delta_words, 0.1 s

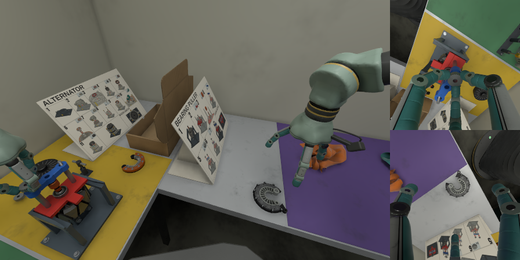R 286 363 328, 0 100 0, -99 0 -15, 142, tips 0 -82 147, 71 41 147, -71 41 147. L -388 336 228, 0 100 0, -73 0 -68, 22, tips 0 19 146, 17 -8 146, -17 -8 145. Base. Camera 1390, 0 62 79, 100 0 0

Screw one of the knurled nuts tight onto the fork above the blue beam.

R right 0 tipaway 0 L away 1 cw 17 close 15t500488495i487507494m512508494 B500500500
